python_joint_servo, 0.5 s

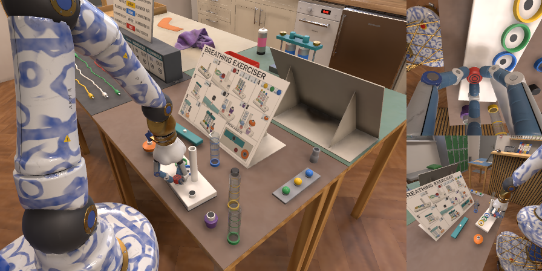R joints -33 19 -23 135 8 24 43, 388 50 50, 7 -6 -100, 77 -62 10, 20, tips 0 -17 146, 16 9 146, -16 9 146. Torso joints 502. Base. Camera -23 -377 658, 62 49 -61, 59 -80 -3
arm.servo_j([-0.582, 0.335, -0.408, 2.361, 0.135, 0.414, 0.755])
arm.gripper.move(0.020)
arm.move_thumb(0.000, -0.017, 0.146)
arm.move_index(0.016, 0.009, 0.146)
arm.move_middle(-0.016, 0.009, 0.146)
torso.move(0.502)
base.move(0.000, 0.000, 0.000)

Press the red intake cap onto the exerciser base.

arm.servo_j([-0.535, 0.401, -0.360, 2.363, 0.183, 0.346, 0.714])
arm.gripper.move(0.005)
arm.move_thumb(0.000, -0.006, 0.140)
arm.move_index(-0.002, -0.001, 0.136)
arm.move_middle(0.001, -0.001, 0.136)
